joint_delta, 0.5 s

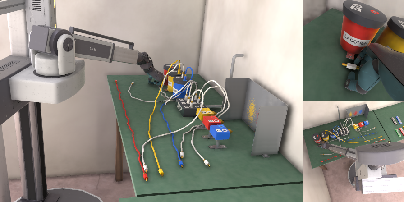R joints -65 73 218 -26 -41 78, 412 705 798, -12 33 -94, 98 17 -7, 8, tips 17 28 104, 18 67 105, 6 36 86, -8 31 78, -18 32 70. Torso joints 696. Base. Camera 611 -1306 1518, -10 92 -38, 99 13 5

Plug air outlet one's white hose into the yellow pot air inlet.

R500497500498503503493t500505500i500496500m500500500r500500500l500500500 B500500500
